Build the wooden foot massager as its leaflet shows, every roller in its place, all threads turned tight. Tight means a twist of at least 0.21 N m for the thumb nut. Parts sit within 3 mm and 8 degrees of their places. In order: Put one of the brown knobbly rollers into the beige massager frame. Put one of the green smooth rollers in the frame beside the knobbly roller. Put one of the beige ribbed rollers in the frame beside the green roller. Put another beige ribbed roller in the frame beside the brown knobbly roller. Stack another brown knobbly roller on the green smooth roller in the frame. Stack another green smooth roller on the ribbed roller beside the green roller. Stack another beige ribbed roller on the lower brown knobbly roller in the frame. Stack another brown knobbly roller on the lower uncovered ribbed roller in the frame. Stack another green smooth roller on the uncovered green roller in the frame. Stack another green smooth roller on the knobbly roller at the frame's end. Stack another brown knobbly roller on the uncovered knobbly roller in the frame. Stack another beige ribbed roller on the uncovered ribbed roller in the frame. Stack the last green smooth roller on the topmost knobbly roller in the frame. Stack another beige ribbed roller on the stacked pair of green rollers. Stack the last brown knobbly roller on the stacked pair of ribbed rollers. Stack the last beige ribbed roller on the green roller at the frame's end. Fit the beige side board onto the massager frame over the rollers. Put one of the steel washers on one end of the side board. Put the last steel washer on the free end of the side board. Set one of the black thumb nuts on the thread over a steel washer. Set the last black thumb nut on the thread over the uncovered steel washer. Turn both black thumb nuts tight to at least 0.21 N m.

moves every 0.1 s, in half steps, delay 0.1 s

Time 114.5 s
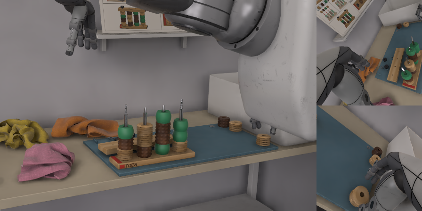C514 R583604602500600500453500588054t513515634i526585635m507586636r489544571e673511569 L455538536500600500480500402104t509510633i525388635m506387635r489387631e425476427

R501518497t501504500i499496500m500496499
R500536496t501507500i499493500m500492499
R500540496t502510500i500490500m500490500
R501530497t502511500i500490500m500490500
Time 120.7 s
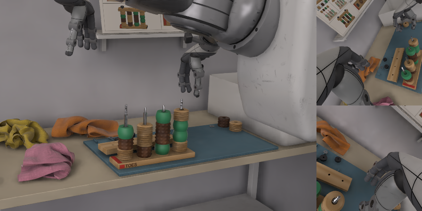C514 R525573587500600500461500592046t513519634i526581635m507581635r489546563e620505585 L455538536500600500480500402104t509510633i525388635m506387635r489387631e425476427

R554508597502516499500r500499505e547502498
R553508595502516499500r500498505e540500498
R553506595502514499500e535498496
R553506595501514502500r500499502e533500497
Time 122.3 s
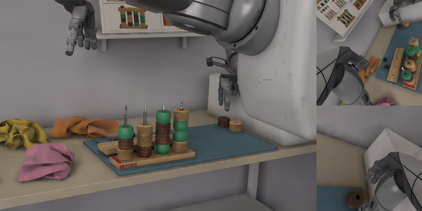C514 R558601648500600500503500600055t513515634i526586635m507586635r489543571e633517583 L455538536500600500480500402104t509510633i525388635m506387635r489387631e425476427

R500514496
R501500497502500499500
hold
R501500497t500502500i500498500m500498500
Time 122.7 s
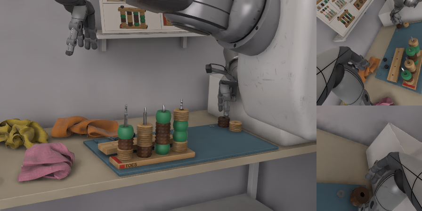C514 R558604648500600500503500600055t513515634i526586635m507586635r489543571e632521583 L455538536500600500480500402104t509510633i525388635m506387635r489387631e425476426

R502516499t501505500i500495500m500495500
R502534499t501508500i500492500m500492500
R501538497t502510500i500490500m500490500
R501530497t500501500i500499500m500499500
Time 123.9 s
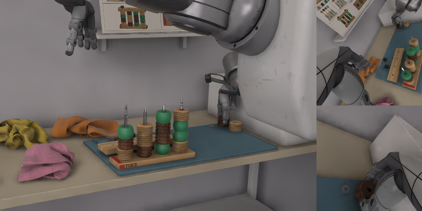C514 R558611648500600500503500600034t515526634i526576635m507576635r489543565e630526582 L455538536500600500480500402104t509510633i525388635m506387635r489387631e425476427

R498394496500492500500t501515497r500501497e519436509
R495390487500488500500t501515497r500501497e520432507
R475412461500486500500t501515496r500501498e510450504
R452442433498486501500t500515496e493466503
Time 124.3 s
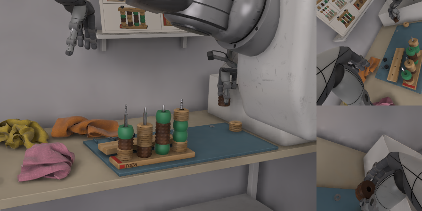C514 R557591647500600501498499600034t515526634i526576636m507576635r489545561e635514583 L455538536500600500480500402104t509510633i525388635m506387635r489387631e425476426

R440466415498486501500t500514497r500502499
R433472409500486500500t500514497
R434482406499486498500t500514497
R433478409499486498500t500515497e457494505
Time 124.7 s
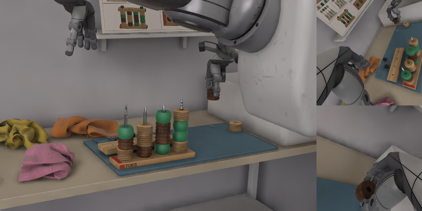C514 R544584629500600501488499599034t515526634i526576636m507575635r489547560e634509584 L455538536500600500480500402104t509510633i525388635m506387635r489387631e425475427

R435480408498486501500t500515497e457492505
R437478407498486501500t500515497e454494504
R437478407498486501500t500515497e447498503
R434474411500486500500t500515497e442492501
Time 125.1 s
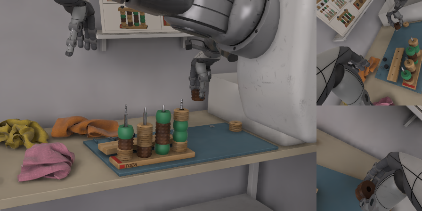C514 R530580610500600501478499597034t514526634i526576636m507575635r489547560e625508585 L454538536500600500480500402104t509510633i525388635m506387635r489387631e425477426

R435480408499486498500t500515497i499492498
R435480408498486501500t500515497
R436480410498488501500t500515496
R436478410500486500500t500515496e424496491
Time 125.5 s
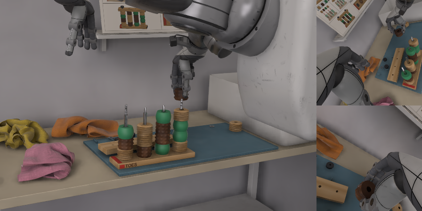C514 R516576592500600500468500595034t514526634i526575635m507575635r489547560e613508585 L454538536500600500480500402104t509510633i525388635m506387635r489387631e425476427

R436476410500486500500t500512497i499494498m500495499e421490488
R437478407498486501500t500514497i499493498m500494499e424492484
R438480409498486501500t500515497e422498481
R439480413500486500500t500515496e421494477
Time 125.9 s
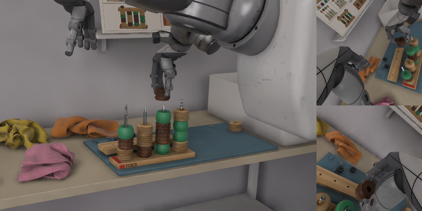C514 R502571573500600500459500591034t514526634i526576635m507576635r489547560e598506582 L454538536500600500480500402104t509510633i525388635m506387635r489387631e425476427

R452494427500490500500t500515497
R464506446498492501500t500514497
R481508471t500514497i499492499m500493498
Rt500514497
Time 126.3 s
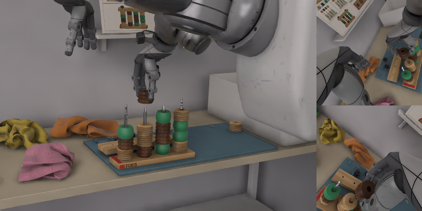C514 R492571559500600500453500588034t515526634i526576635m507576635r489547560e584507578 L454538536500600500480500402104t509510633i525388635m506387635r489387631e425476427

Rt500514497
Rt500514497i499492498
Rt500514497
Rt500514497
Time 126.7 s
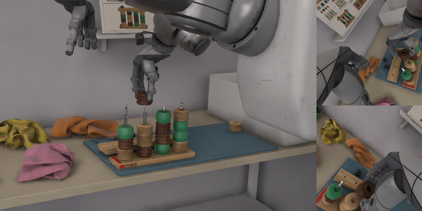C514 R492571559500600500453500588034t514526634i526575635m507575635r489547560e583507578 L455538536500600500480500402104t509510633i525388635m506387635r489387631e425476427

R504506498503500501500t500515497
R508524499t500515497
R508534499t500515496m500494498
R506532500t500515496
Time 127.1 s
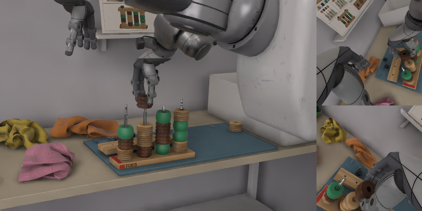C514 R493575559500600501453499588034t514526634i526575635m507575635r489547560e583509578 L454538536500600500480500402104t509510633i525388635m506387635r489387631e425476427

R504534498t500515496
R502546499t500514497e493526494
R502544499t500514497
R504524498t500514497
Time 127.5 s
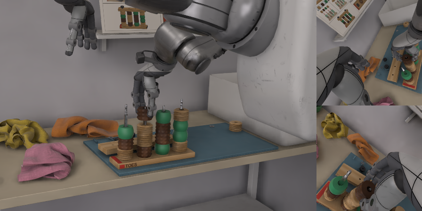C514 R493583559500600501453499588034t514526634i526575635m507575635r489547560e583514577 L454538536500600500480500402104t509510633i525388635m506387635r489387631e425476427

Rt500515497
Rt500515497
Rt500515497
Rt500515496
R502498499t500511498i499494499m500495499
Rt500504500i500498500m500498500
R505494502t500499500i500501500m500501500
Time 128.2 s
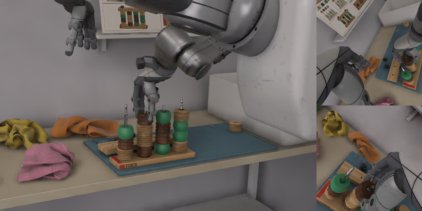C514 R493585559500600501453499588034t514525634i526575635m507575635r489547560e583516577 L454538536500600500480500402104t509510633i525388635m506387635r489387631e425476427

R517468515502500499500
R532440530i500501500m500501500
R552438552t500499500i500501500m500502500e561450526
R571452570501500497500t500497500i500503500m500504500r500499503
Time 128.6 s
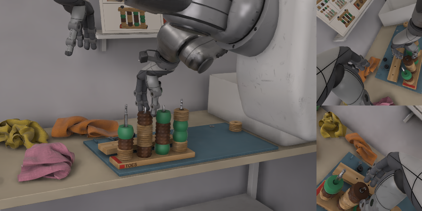C514 R496579562500600502453499588036t514524634i526577635m507576635r489547560e587512579 L454538536500600500480500402104t509510633i525388635m506387635r489387631e425476427

R579464579t499494500i500507500m500507500r500499505
R580472581t499493500i500508500m500508500r500499506
R579492579501500497500r500499506e589482516
R579512579r500499505e586494509
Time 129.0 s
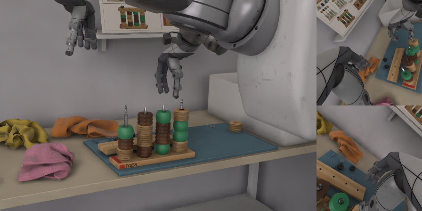C514 R510571577501600502452499588049t513519634i526583635m507584636r489546565e606505584 L455538536500600500480500402104t509510633i525388635m506387635r489387631e425476427

R579522579501502497500r500498504e584502504
R580526581501502497500e579506501
R580530581501500497500e575506499
R580528581501500497500e573506493
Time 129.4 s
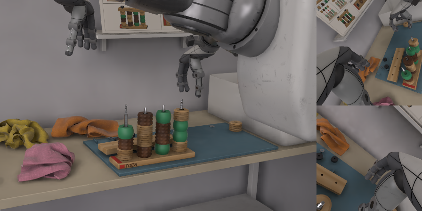C514 R527575594503600502453499588054t513516634i526586635m507586635r489543571e624504585 L454538536500600500480500402104t509510633i525388635m506387635r489387631e425476426

R579528579e565506494
R579528579502500499500e560504492
R579530579502500499500
R579528579501500497500
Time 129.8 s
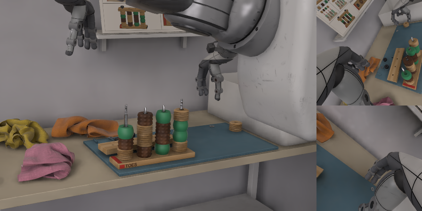C514 R543582611505600503453500588054t513516634i526586635m507586635r489543571e639504583 L455538536500600500480500402104t509510633i525388635m506387635r489387631e425476427

R578528578
R576530577502500499500e534508492
R568546569504500498500e521516493
R556560556
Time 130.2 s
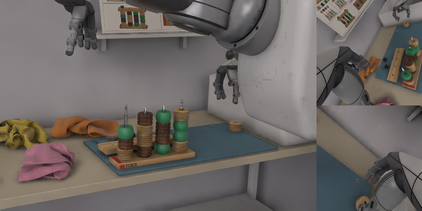C514 R559588628506600503453500588054t513516634i526586635m507586635r489543571e649506581 L455538536500600500480500402104t509510633i525388635m506387635r489387631e425476427

R533570532
R511568511502502499500
R500544500
R498514496
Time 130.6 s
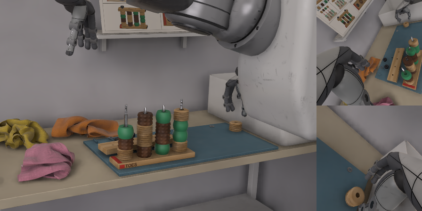C514 R567602636507600504453500588054t513516634i526586635m507586635r489543571e650513580 L455538536500600500480500402104t509510633i525388635m506387635r489387631e425476427

hold
hold
R501498497
hold
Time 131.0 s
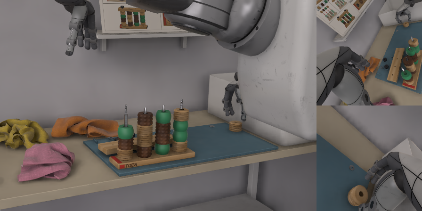C514 R566604636508600505453499588054t513516634i526586635m507586635r489543571e650515580 L455538536500600500480500402104t509510633i525388635m506387635r489387631e425476427

R501510497t501504500i499496500m500496500
R501528497500498500500t501507500i499493500m500493500
R501538497t502510500i500490500m500490500
R501534497t502510500i500490500m500490500
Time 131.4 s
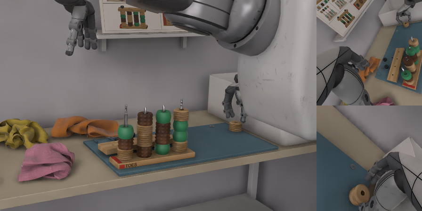C514 R566607636508600504453500588047t513519634i525582636m507582635r489543571e649517580 L455538536500600500480500402104t509510633i525388635m506387635r489387631e425476427

R501522497t500499500i500495500m500495500
R502510499t500501499i500499499m500499499
Rt500508498i499496499m500498499r500500499
R501500497t501515497i499495499m500495498r500500497
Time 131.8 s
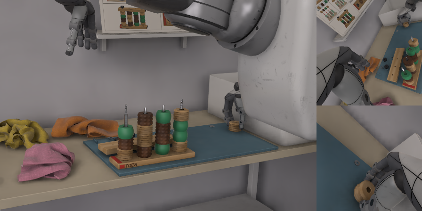C514 R566612636508600504453500588036t514523634i526575635m507575635r489543571e648521579 L455538536500600500480500402104t509510633i525388635m506387635r489387631e425476427

Rt501516497i499493499m500493498
Rt501515497i499492498r500500497
R502478499t501515497i499491498m500493498r500500497e497484503
R502442499t501515497r500500497e504456505
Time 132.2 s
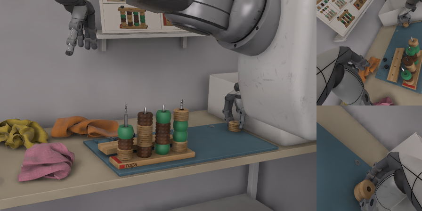C514 R566612636508600505453500588033t514526634i526576635m507574635r489543568e648521579 L455538536500600500480500402104t509510633i525388635m506387635r489387631e425476427

R498410496500496500500t501515497r500500497e510436504
R491396489500492500500t501515497r500501497e509432505
R475406472500488500500t501515497r500501497e499442507
R450434449497488499500t501515497
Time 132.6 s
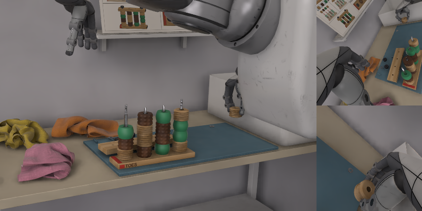C514 R566597635507600505450499587033t514525634i526575635m507574635r489544564e651510580 L455538536500600500480500402104t509510633i525388635m506387635r489387631e425476427

R430456432499488498500t501515497r500501498
R422474424500488500500t501515497
R422474422500486500500t501515497r499501499e452494514
R423476422498486501500t501515497r499502499e447492514
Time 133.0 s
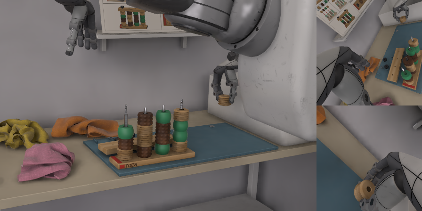C514 R553586623507600506443499582033t514525634i526575635m507574635r489545561e647505581 L455538536500600500480500402104t509510633i525388635m506387635r489387631e425476427

R423474422498488501500t501515497e443496513
R423476422500488500500t501515497e438500513
R424474423500488500500t501515496e435496510
R424476423500488500500t501515496e430494508
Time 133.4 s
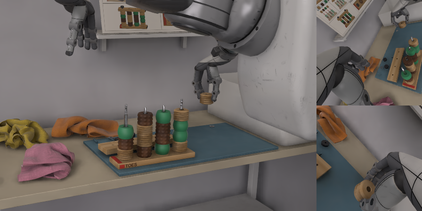C514 R537582607507600506435499576033t514525634i526575635m507574635r488547560e636504584 L455538536500600500480500402104t509510633i525388635m506387635r489387631e425476427

R424474423498486501500t501515497
R424474423498486501500t501515497
R426474423500488500500t501515497
R426476423500488500500t501515497e421494499
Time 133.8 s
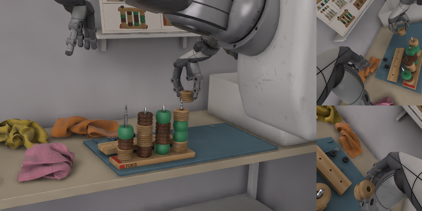C514 R520577592506600506429500570033t514526634i526575635m507574635r488547560e621503585 L454538536500600500480500402104t509510633i525388635m506387635r489387631e425476427

R424476423500486500500t501515497e417488494
R424476423500486500500t501515497e415492488
R423474422500488500500t501515497e414492486
R426476423499488503500t501515497e419494482
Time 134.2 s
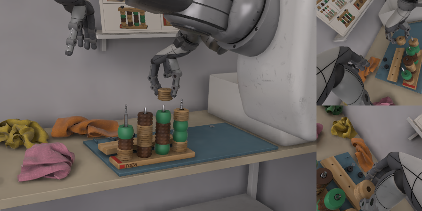C514 R504572576506600507422500563033t514526634i526575635m507574635r488547560e604501584 L454538536500600500480500402104t509510633i525388635m506387635r489387631e425476427

R427474425499488503500t501515496e416492475
R426478423500488500500t500515496e417492474
R434484432500488500500t500515497e422496470
R449498446501492502500t500515497
